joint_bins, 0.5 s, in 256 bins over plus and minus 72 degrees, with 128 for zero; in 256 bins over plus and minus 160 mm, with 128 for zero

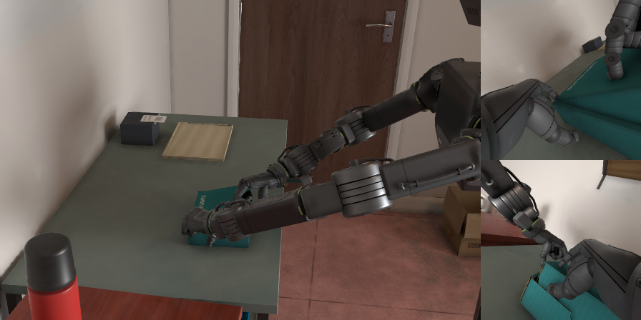R joints 49 27 -69 95 6 -34 71, 591 41 80, 35 48 -81, 82 25 50, 20, tips 12 17 105, 12 62 106, 6 37 63, -8 34 56, -18 32 50. L joints 81 23 -118 54 14 14 98, 695 81 36, 17 -42 -89, -80 48 -37, 38, tips 13 -5 104, 13 -74 105, 5 -37 62, -9 -34 55, -18 -33 50. Torso joints 697. Base. Camera 518 1278 787, 6 -91 -42, -100 -8 2

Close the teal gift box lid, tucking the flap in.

140 129 120 126 163 120 123 62 128 127 127 128 129 127 128 128 128 128 128 128 128 128 128 128 128 128 128 128 128 128 113 128 128 128 127 129 128 128 128 128 128 128 128 128 128 128 128 128 128 128
